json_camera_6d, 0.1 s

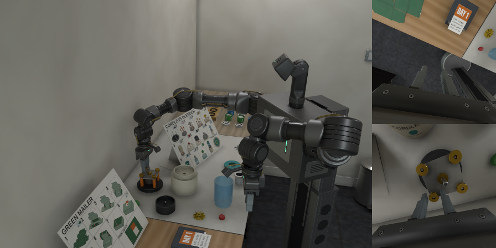R -212 228 1911, 0 91 42, -32 40 -86, 31. L 214 272 1248, 0 91 41, 9 -41 91, 35. Base. Camera 1092, 0 -91 -42
{"right": {"position": [-0.212, 0.228, 1.911], "rotation": [0.948, 0.132, -0.289, -0.318, 0.395, -0.862], "gripper": 0.031}, "left": {"position": [0.214, 0.272, 1.248], "rotation": [-0.996, -0.037, 0.082, 0.090, -0.412, 0.907], "gripper": 0.035}, "base": [0.000, 0.000, 0.000]}

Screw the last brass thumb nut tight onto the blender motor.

{"right": {"position": [-0.212, 0.227, 1.910], "rotation": [0.950, 0.130, -0.285, -0.314, 0.396, -0.863], "gripper": 0.031}, "left": {"position": [0.214, 0.271, 1.248], "rotation": [-0.996, -0.037, 0.082, 0.090, -0.412, 0.907], "gripper": 0.035}, "base": [0.000, 0.000, 0.000]}
